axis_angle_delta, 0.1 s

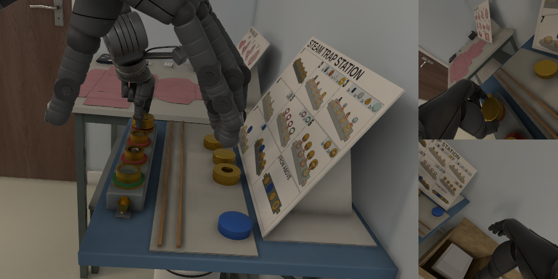R 473 -339 283, 0 0 -100, 100 0 0, 96, tips 15 -12 123, 21 106 124, 4 106 125, -13 107 122, -28 104 102. L 460 205 63, -1 0 -100, -22 -98 0, 26, tips 16 -19 124, 14 -75 125, 6 -44 68, -10 -40 60, -21 -40 55. Base. Camera 478 -603 386, 16 90 -41, 99 -12 11

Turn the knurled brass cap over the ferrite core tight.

right position: 0.0 0.0 0.0
left position: 0.0 -0.2 0.0; rotation: -0.01 -0.02 -1.00 30.0; gripper: 1.1; thumb: 0.0 -1.7 -0.3; index: 0.3 1.9 -0.4; middle: 0.0 0.0 -0.3; ring: 0.0 -0.1 -0.3; little: 0.0 -0.1 -0.2
base: 0.0 0.0 0.0
